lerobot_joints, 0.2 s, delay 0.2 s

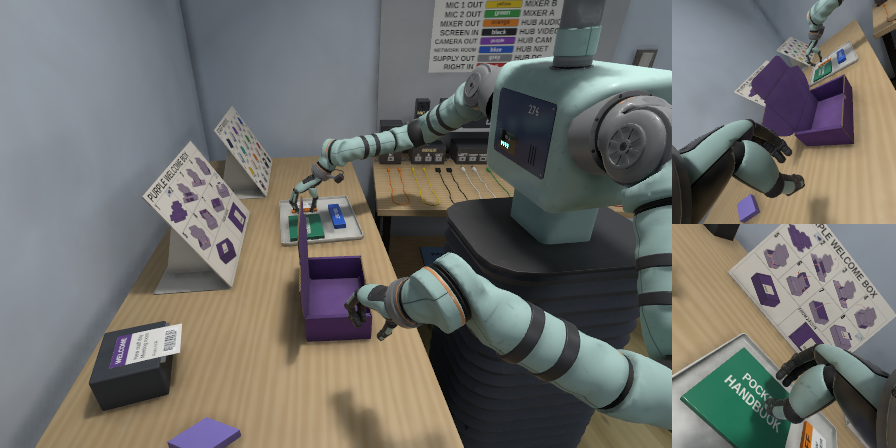R joints 19 55 -21 95 58 -62 40, 511 -373 72, 3 0 -100, 100 5 3, 27, tips 13 20 104, 18 59 105, 4 59 105. L joints 10 44 -3 118 93 -82 4, 415 232 157, 6 -19 -98, -66 73 -18, 27, tips 12 -19 105, 17 -59 105, 4 -59 105. Torso joints 297. Base. Camera 508 670 590, -8 -87 -48, -99 10 -2
{"right_j1.pos": 19.1, "right_j2.pos": 54.8, "right_j3.pos": -21.2, "right_j4.pos": 94.9, "right_j5.pos": 58.4, "right_j6.pos": -61.9, "right_j7.pos": 40.3, "right_grip.pos": 33, "right_thumb_x.pos": 12.8, "right_thumb_y.pos": 19.6, "right_thumb_z.pos": 103.9, "right_index_x.pos": 18.1, "right_index_y.pos": 59.1, "right_index_z.pos": 105.1, "right_middle_x.pos": 3.8, "right_middle_y.pos": 59.0, "right_middle_z.pos": 105.1, "left_j1.pos": 9.6, "left_j2.pos": 43.8, "left_j3.pos": -3.2, "left_j4.pos": 118.3, "left_j5.pos": 93.1, "left_j6.pos": -82.2, "left_j7.pos": 3.6, "left_grip.pos": 34, "left_thumb_x.pos": 12.2, "left_thumb_y.pos": -19.3, "left_thumb_z.pos": 104.8, "left_index_x.pos": 17.4, "left_index_y.pos": -59.1, "left_index_z.pos": 105.5, "left_middle_x.pos": 3.5, "left_middle_y.pos": -58.8, "left_middle_z.pos": 105.2, "t1.pos": 297.5, "forward.pos": 0.0, "left.pos": 0.0, "turn_left.pos": 0.0}

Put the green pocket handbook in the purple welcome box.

{"right_j1.pos": 19.8, "right_j2.pos": 54.4, "right_j3.pos": -21.5, "right_j4.pos": 93.7, "right_j5.pos": 58.6, "right_j6.pos": -61.7, "right_j7.pos": 39.6, "right_grip.pos": 33, "right_thumb_x.pos": 12.2, "right_thumb_y.pos": 18.8, "right_thumb_z.pos": 103.9, "right_index_x.pos": 18.1, "right_index_y.pos": 59.2, "right_index_z.pos": 105.0, "right_middle_x.pos": 3.8, "right_middle_y.pos": 59.1, "right_middle_z.pos": 105.0, "left_j1.pos": 10.3, "left_j2.pos": 43.5, "left_j3.pos": -3.6, "left_j4.pos": 117.4, "left_j5.pos": 93.1, "left_j6.pos": -82.3, "left_j7.pos": 3.5, "left_grip.pos": 34, "left_thumb_x.pos": 12.4, "left_thumb_y.pos": -19.4, "left_thumb_z.pos": 104.8, "left_index_x.pos": 17.8, "left_index_y.pos": -59.0, "left_index_z.pos": 105.5, "left_middle_x.pos": 3.5, "left_middle_y.pos": -59.1, "left_middle_z.pos": 105.9, "t1.pos": 297.4, "forward.pos": -0.5, "left.pos": 0.3, "turn_left.pos": 0.0}
